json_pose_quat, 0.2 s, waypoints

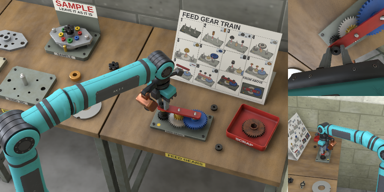R 557 -344 95, 0 0 -100, -39 -92 0, 27. Camera -524 -809 1565, 57 29 -77, 36 -93 -8
{"arm": {"position": [0.557, -0.344, 0.095], "rotation": [0.002, 0.980, -0.197, -0.001], "gripper": 0.027}}

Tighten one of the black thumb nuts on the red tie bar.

{"arm": {"position": [0.557, -0.345, 0.095], "rotation": [0.001, 0.981, -0.196, -0.001], "gripper": 0.042}}
